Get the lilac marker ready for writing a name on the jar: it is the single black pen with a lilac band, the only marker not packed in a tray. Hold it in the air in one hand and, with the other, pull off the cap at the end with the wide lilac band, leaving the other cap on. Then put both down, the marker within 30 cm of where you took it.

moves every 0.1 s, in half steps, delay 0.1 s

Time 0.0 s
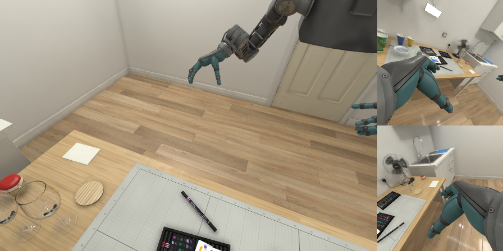C543 R519595416488572431403506524096t515488623i521606624m504606625r487607622e589600517 L643595365425553541548501588096t515512623i521394624m504394625r487393622e764598414

hold
B500497499
B500490498
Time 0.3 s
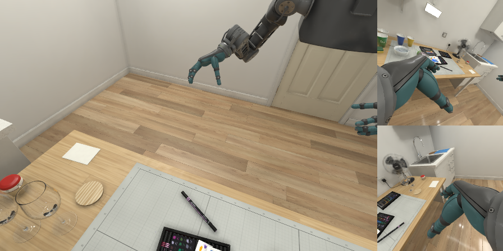C543 R519595416488572431403506524096t515488623i521606624m504606625r487607622e589600517 L643595365425553541548501588096t515512623i521394624m504394625r487393622e764598414

B500479495
B500468493
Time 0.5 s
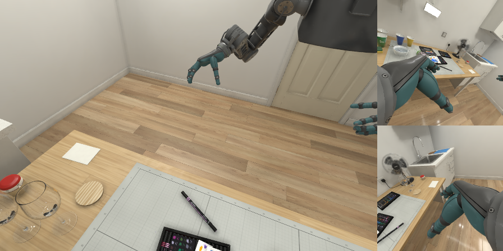C543 R517596417487572431403506524096t515488623i521606624m504606625r487607622e588600517 L641595365426553541549501587096t515512623i521394624m504394625r487393622e763598414

B500457491
B501449489
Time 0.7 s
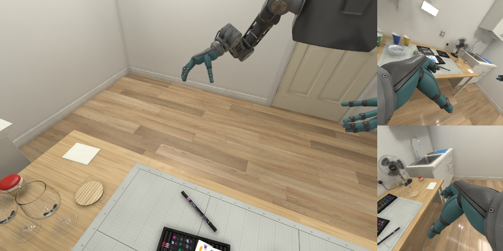C543 R510595422486572432403506525096t515488623i521606624m504606625r487607622e583600520 L633595369426553542550501587096t515512623i521394624m504394625r487393622e757598415

B501441487
B502436485
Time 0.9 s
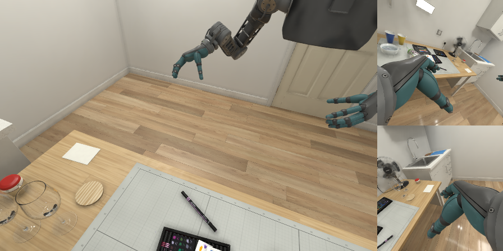C543 R499595428485572432404506527096t515488623i521606624m504606625r487607622e574600525 L621595373427553543551501586096t515512623i521394624m504394625r487393622e746598418

B503432485
B503429484
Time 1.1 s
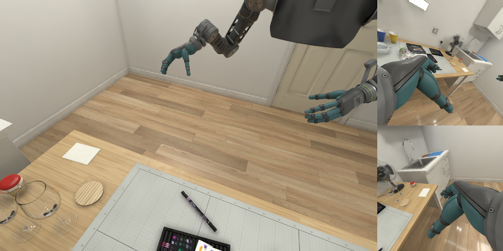C543 R485595437484572432404506529096t515488623i521606624m504606625r487607622e563600532 L606595379428553545553501585096t515512623i521394624m504394625r487393622e733598421

B504428484
B505430484
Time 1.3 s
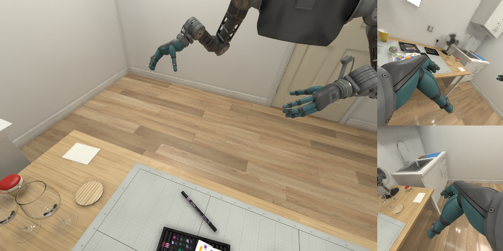C543 R471595446482572432405506531096t515488623i521606624m504606625r487607622e551600539 L590595385429553546555501584096t515512623i521394624m504394625r487393622e718598424

B506433485
B506438486
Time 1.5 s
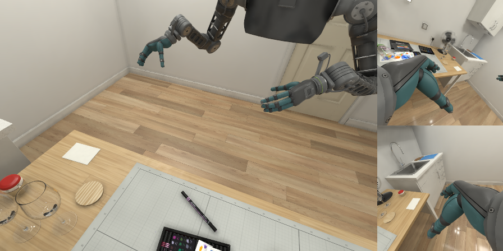C543 R456595455481572433406506533096t515488623i521606624m504606625r487607622e539600546 L574595392430553548557501582096t515512623i521394624m504394625r487393622e703598428

B506444488
B506451489
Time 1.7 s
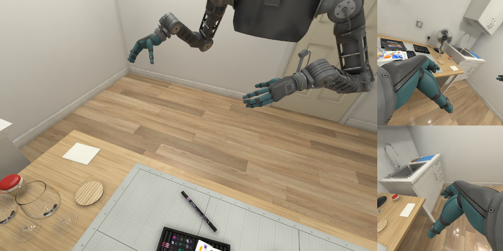C543 R444595463479572433406506535096t515488623i521606624m504606625r487607622e527600553 L560595397431553549558501581096t515512623i521394624m504394625r487393622e690598431

B505459491
B504469493
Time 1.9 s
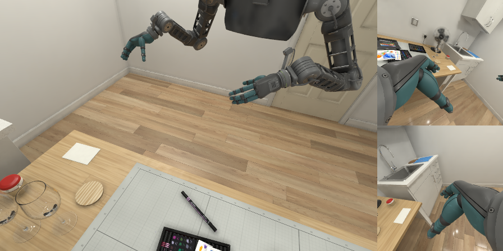C543 R434595469479572434407506536096t515488623i521606624m504606625r487607622e519600558 L550595401432553550559501580096t515512623i521394624m504394625r487393622e679598433

B503480495
B501491498
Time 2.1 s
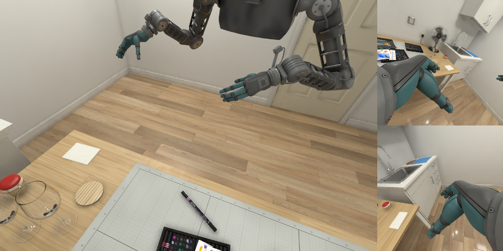C543 R428595473478572434407506537096t515488623i521606624m504606625r487607622e513600562 L543595404432553551560501580096t515512623i521394624m504394625r487393622e672598435

hold
hold
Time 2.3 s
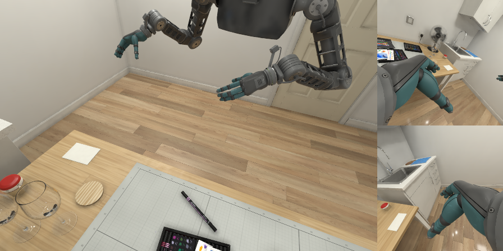C543 R427595473478572434407506537096t515488623i521606624m504606625r487607622e511600563 L542595405432553551560501580096t515512623i521394624m504394625r487393622e669598436

hold
hold
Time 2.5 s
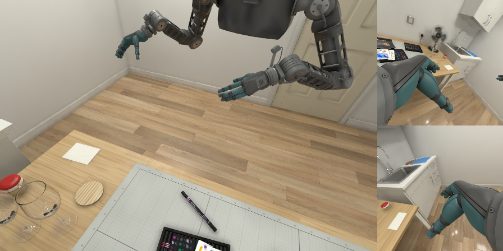C543 R428595473478572434407506537096t515488623i521606624m504606625r487607622e511600563 L543595404432553551560501580096t515512623i521394624m504394625r487393622e669598436

hold
hold
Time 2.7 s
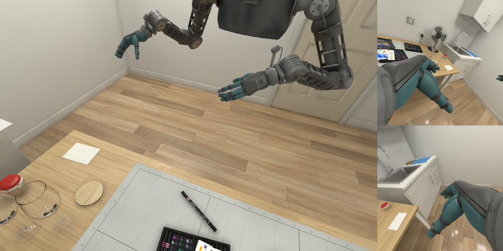C543 R428595473478572434407506537096t515488623i521606624m504606625r487607622e511600563 L542595404432553551560501580096t515512623i521394624m504394625r487393622e669598436

hold
hold
Li499500500m500504500
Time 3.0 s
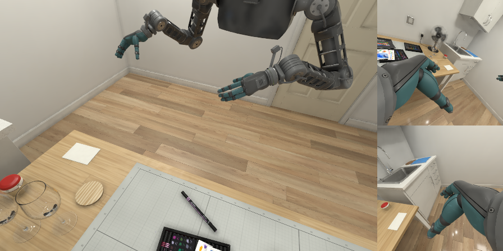C543 R428595473478572434407506537096t515488623i521606624m504606625r487607622e511600563 L542595404432553551560501580096t515512623i521394624m504394625r487393622e669598436

Li498500500m500524497r500516501
Li496500500m501551480r500543492
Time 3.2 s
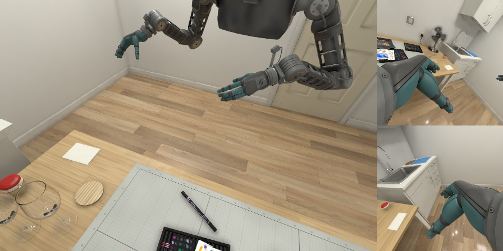C543 R428595473478572434407506537096t515488623i521606624m504606625r487607622e511600563 L542595405432553551560501580096t515512623i521394624m504396625r487393622e669598436

Li495500500m502556456r502563465
Lm502536456r503549448
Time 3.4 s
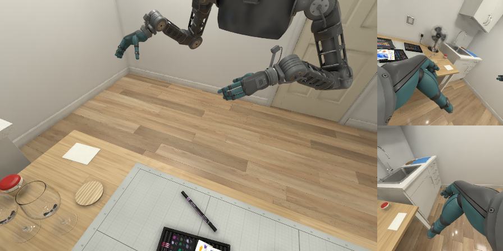C543 R428595473478572434407506537096t515488623i521606624m504606625r487607622e511600563 L542595404432553551560501580083t515512623i518395624m505432615r487423619e669598436

Lm501513472r503524456
Lm501503491
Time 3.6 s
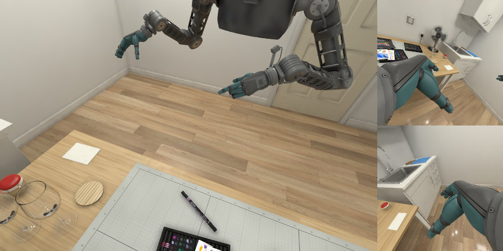C543 R428595473478572434407506537096t515488623i521606624m504606625r487607622e511600563 L542595405432553551560501580071t515512623i516396624m506455582r490459581e669598436

Lm500501495r500501493
Lr500499496
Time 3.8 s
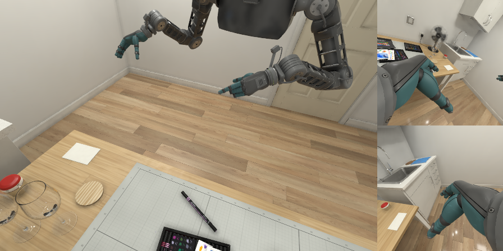C543 R428595473478572434407506537096t515488623i521606624m504606625r487607622e511600563 L542595404432553551560501580071t515512623i515396624m506457578r490461569e669598436

Ri499500500m500496500
Ri497500500m500476497r500484501
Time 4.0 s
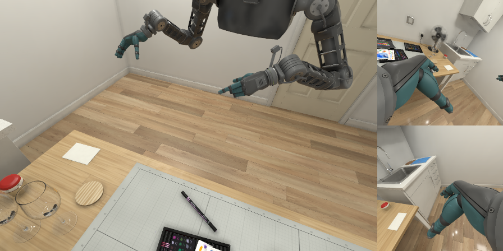C543 R428595473478572434407506537096t515488623i521606624m504606625r487607622e511600563 L542595405432553551560501580071t515512623i515396624m506456575r490460567e669598436

Ri496500500m501449480r500456492
Ri495500500m502444456r502437465
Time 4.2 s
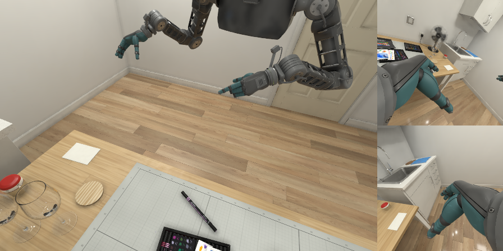C543 R428595473478572434407506537096t515488623i519606624m504592624r487598623e511600563 L542595404432553551560501580071t515512623i515396624m506456575r490459566e669598436

Rm502464456r503451448
Rm501487472r503477456
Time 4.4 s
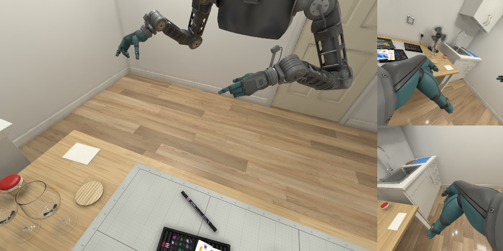C543 R428595473478572434407506537074t515488623i516605624m505549595r488551602e511600563 L542595404432553551560501580071t515512623i515396624m506456575r490459566e669598436

Rm501497491r501496478
Rm500499495r500499493
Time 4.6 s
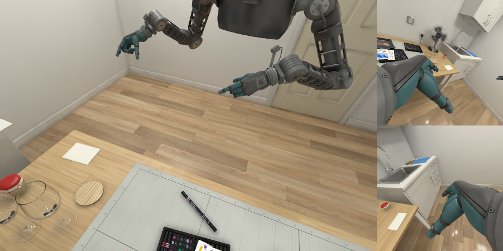C543 R428595473478572434407506537072t515488623i515605624m506544579r490540572e511600563 L542595404432553551560501580071t515512623i515396624m506456575r490459566e669598436

Rt500502501i500496501r500501496 Lt500498501i500502501
R503496493498496499500t500512502i500483499r500501497 L498500493497500497500t500488501i500512501
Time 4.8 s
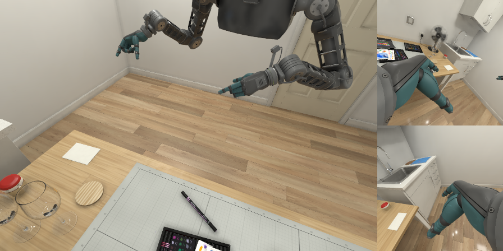C543 R428595473478572434407506537072t515488623i515605624m506543576r490539569e511600563 L542595404432553551560501580071t515512623i515396624m506456575r490459566e669598436

R511492480496492499500i500483498 L495498483495500493500
R516486464493486499500t500513501i500486493 L490496468490502490500t500487501i500512497
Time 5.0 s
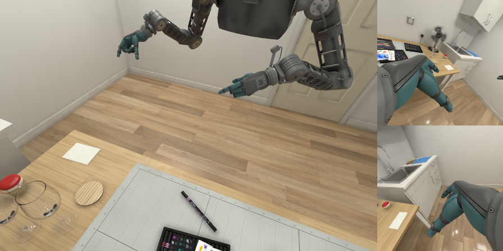C543 R428595472479571433407506536061t515493624i515594625m506544575r490540566e511600563 L542595404433554550560501580062t515507624i515404626m506456575r490459566e669598435

R523482449490482497500i501487484 L486496457487502487500i500510489
R530476434487476497500i501489486 L483496445484504482500t500496498i501512483
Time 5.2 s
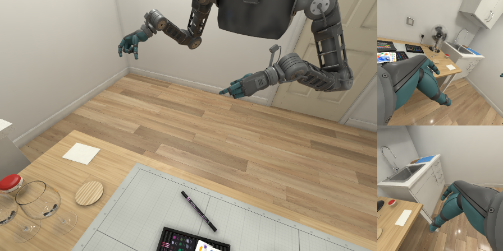C543 R430593468483570430405508530048t515502627i515585620m506544575r490540566e510600562 L541594400435559549561501579049t515498625i515411624m506456575r490459566e667597432

R537472422484470497500t500501497i500497492e467502484 L479496437479504478500t500494493i501510485
R541470415483466496500t500505493i500498497 L477494427476504476500t500490486i501510492
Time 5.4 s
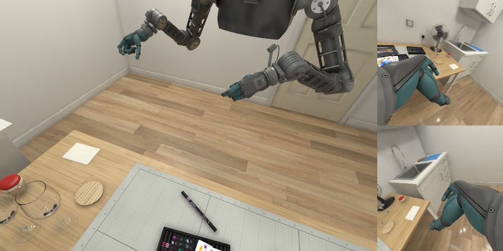C543 R434591461490566426403510522042t515504625i516577609m506544575r490540566e507601560 L539594394440566546562502578042t515496624i516420612m506456575r490459566e664597426

R541468415481466495500t500510486 L475494426476502476500t500489484i500503498
R541468415481466495500t500511484 L477494427479504475500t500490487i500505500
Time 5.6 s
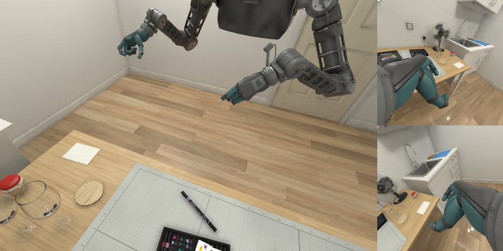C543 R438587451501562421401512509038t516507622i516577608m506544575r490540566e503601558 L537594386447574541564503577032t516489616i517425608m506456575r490459566e659595418

R542470413481466495500t500509491i500498499 L477494430479504475500t501490494
R540470412481466495500t500507502i501491497m500500498r500500498 L475494429476504476500t500498501i501507498m500500499r500500499
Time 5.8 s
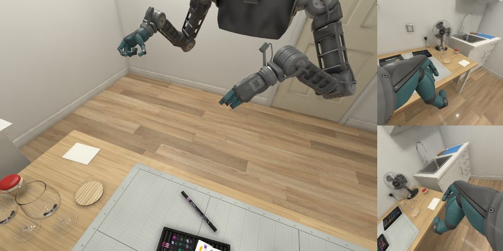C543 R443584442511556418401514496030t516515610i516576607m506544575r490540566e499602554 L535594379455582536565503576026t516483608i516427608m506456575r490459566e653593411

R540468412481466495500t500499500i500500501m500500499r500499500e453498457 L474494427476504476500t500502500i500501500r499500500
R540468412483466496500t501500496i500502501r500500501 L475496429476504476500t500499499i500503499
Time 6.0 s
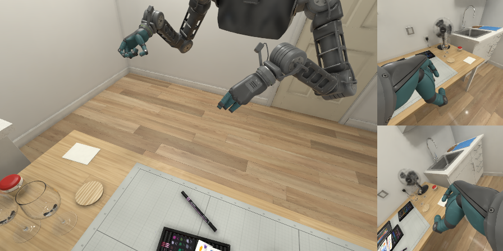C543 R448580433522550416403515483024t516518612i517571606m506544574r490540565e495602550 L532594371463588529567504574021t516480608i517431607m506456574r490459566e648590405

R540468412483466496500t500499494m500500501r500500501 L474496430478502477500t501488495i501510497m500500498r500500498
R540470412481466495500 L474496430478502477500t501496499i500499500m500500501r501500500
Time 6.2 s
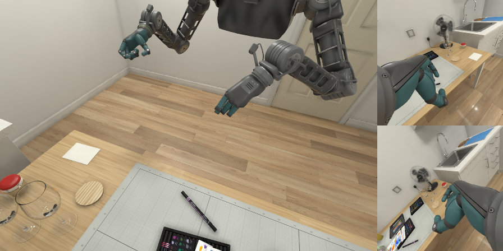C543 R452577424533545417406515471027t516517609i516575608m506544574r490540566e490602545 L530593364471593522568504573021t516480607i517431607m506456574r490459566e642586400

R540470412481466495500t500499499 L474496430476504476500t501500500m500500501
R540470412481468495500t500501500 L475496429476504476500t500504501i499493502r500500501
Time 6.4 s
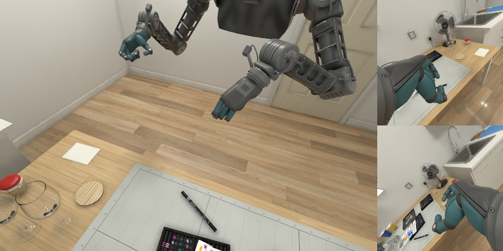C543 R457574414544539419410514458027t516518607i517575608m506544574r490540566e486602539 L528593356479597515569504572014t517474605i518434606m506457573r490459565e636583396

R542468410483468496500 L475498429476504476500
R540468409481466495500t500501500 L475498429478504477500
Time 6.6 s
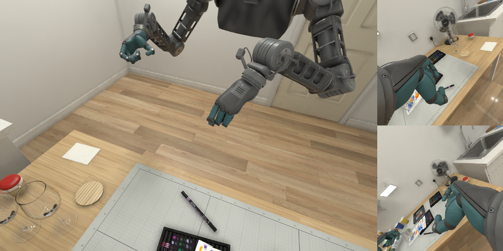C543 R461570405553533422416512448027t516518607i517575608m506544574r490540566e482601532 L526593348488599507571504571019t517477606i517430607m506456574r490459566e631579393

R540468409481466495500 L474498430476504476500
R540470409481468495500 L474498430476504476500
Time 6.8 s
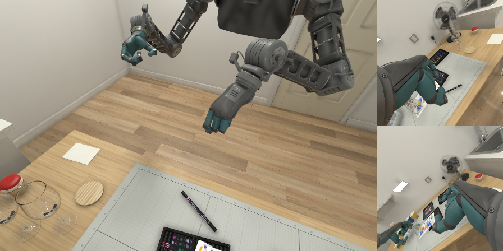C543 R466566396563527427423510437026t516518607i517575608m506544574r490540566e479600524 L523593341497600499572503569019t517477606i517429608m506456574r490460566e625575390

R540470409483468496500 L474498430476504476500
R541470407483466496500 L475498429478504477500
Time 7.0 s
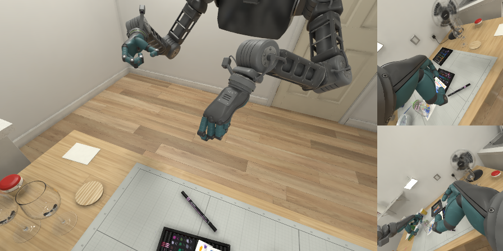C543 R471563387572522434431507428026t516518607i517575608m506544574r490540566e477598515 L521593333506599491574502568019t517477606i517429608m506456574r490460566e619571388

R540468406481468495500 L474498430478504477500
R536472421483472496500 L478500441481504479500
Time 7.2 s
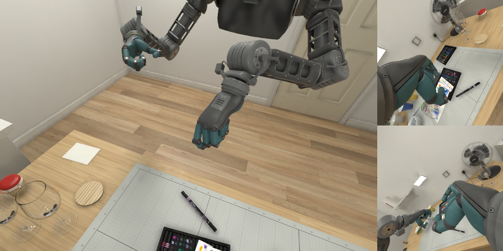C543 R475560378580517442441503419026t516518607i517575608m506544574r490540566e476596505 L519592325514597483575501566019t517477606i517429608m506456574r490460566e613567387

R528480440488480498500 L482500455484502485500
R515490466493488499500 L490502474489500491500
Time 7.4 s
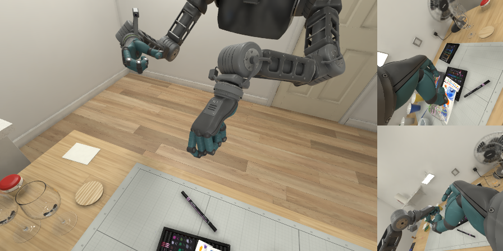C543 R479557370585512449449498414026t516518607i517575608m506544574r490540566e477593495 L517592319521595476576500565019t517477606i517429608m506456574r490460566e607562386

R506496487
R501500498
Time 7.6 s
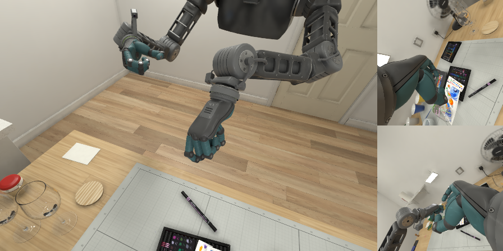C543 R481556367587511452452497412026t516518607i517575608m506544574r490540566e477591490 L516592317524593473576500566019t517477606i517429608m506456574r490460566e603560387

hold
L500500500
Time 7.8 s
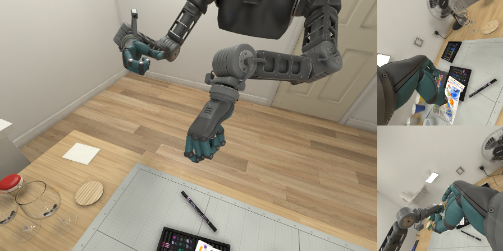C543 R481556367587511452452497412026t516518607i517575608m506544574r490540566e478591489 L516592317524593473576500566019t517477606i517429608m506456574r490460566e603560387

R500504500 L500502500
R500510500e503512500 L500510500e501508498
R500520500e503522497 L500520500e501518498
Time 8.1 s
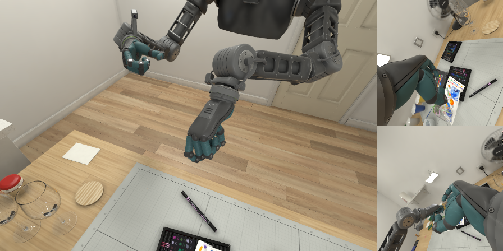C543 R481556367587511452452497412026t516518607i517575608m506544574r490540566e478591490 L516592317523593473576500566019t517477606i517429608m506456574r490460566e603560387

R500528500e501530498 L500528500e501528498
R500536500e500536500 L500536500e500536500
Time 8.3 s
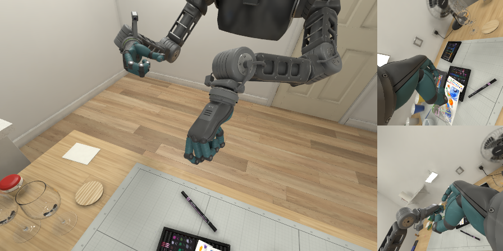C543 R481558367587511452452497412026t516518607i517575608m506544574r490540566e478594489 L516594317523593473576500566019t517477606i517429608m506456574r490460566e603562386

R500544500e500542500 L500546500e502544501
R500554500e502546501 L500554500e502550501
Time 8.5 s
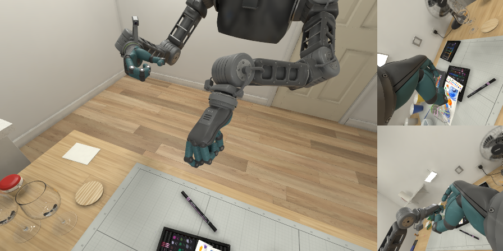C543 R481561367587511452452497412026t516518607i517575608m506544574r490540566e478597489 L516598317523593473576500566019t517477606i517429608m506456574r490460566e603566386

R499554502e502548501 L500554500e502548501
R500550500e502548501 L500550500e502548501
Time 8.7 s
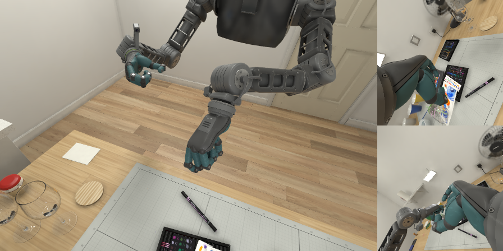C543 R481567367587511452452497412026t516518607i517575608m506544574r490540566e478602490 L516603317523593473575500566019t517477606i517429608m506456574r490460566e604571387

R500544500e500546500 L500544500e500546500
R500542500e500544500 L500542500e500546500
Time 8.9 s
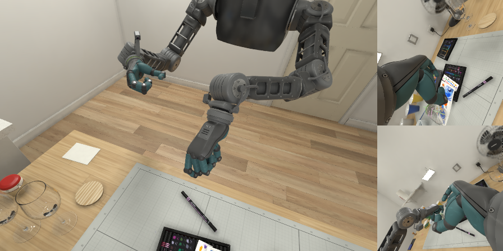C543 R481572367587511452452497412026t516518607i517575608m506544574r490540566e478607490 L516609317523593473575500566019t517477606i517429608m506456574r490460566e604576387

R500544500e500544500 L499544502e500544500
R500546500e500544500 L499546502e500544500
